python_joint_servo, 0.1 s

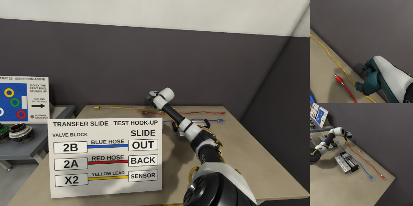R joints 21 57 85 36 -51 30, 557 -614 99, 35 -8 -94, 83 -44 34, 16, tips 15 25 124, 15 68 125, 6 44 74, -10 41 66, -21 39 60. Torso joints 300. Base. Head -50 30. Camera 86 -75 560, 52 -66 -54, -76 -65 5
arm.servo_j([0.370, 0.999, 1.492, 0.620, -0.883, 0.515])
arm.gripper.move(0.016)
arm.move_thumb(0.015, 0.025, 0.124)
arm.move_index(0.015, 0.068, 0.125)
arm.move_middle(0.006, 0.044, 0.074)
arm.move_ring(-0.010, 0.041, 0.066)
arm.move_little(-0.021, 0.039, 0.060)
torso.move(0.300)
base.move(0.000, 0.000, 0.000)
head.move(-0.865, 0.522)

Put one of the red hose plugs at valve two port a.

arm.servo_j([0.373, 1.029, 1.443, 0.776, -0.862, 0.568])
arm.move_index(0.015, 0.069, 0.125)
arm.move_middle(0.006, 0.044, 0.075)
base.move(0.000, 0.000, 0.001)
head.move(-0.864, 0.522)
